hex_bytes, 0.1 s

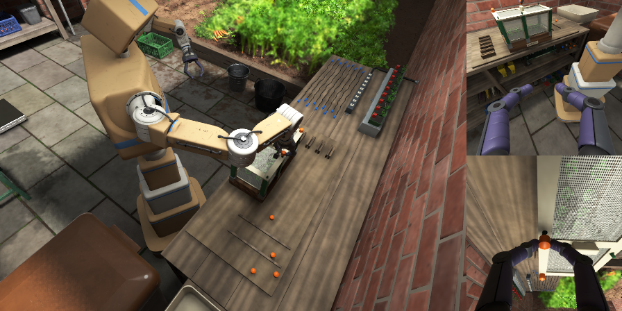R 262 821 662, 20 94 28, -82 0 57, 14, tips 0 -15 145, 0 15 146. L -184 834 1237, 37 51 -77, -90 0 -43, 38, tips 0 28 146, 0 -27 146. Base. Camera 1073, 3 79 61, 100 -4 0

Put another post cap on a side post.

80E7FD81E800800800FF4800800800800800800800800800800800800B1C800800800800800800800800800
